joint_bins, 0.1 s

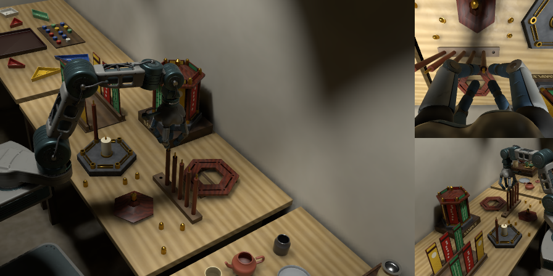R joints 52 -28 17 85 0 78 -61, 524 -293 239, -1 0 -100, 80 60 0, 31, tips 0 -25 157, 25 0 158, 0 25 158, -26 0 158. Torso joints 576. Base. Camera -358 -1305 1269, 58 55 -60, 72 -69 8

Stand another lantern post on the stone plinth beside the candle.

128 128 128 129 128 128 128 50 128 128 128 128 128 128 128 128 128 128 128 128 128 128 128 128
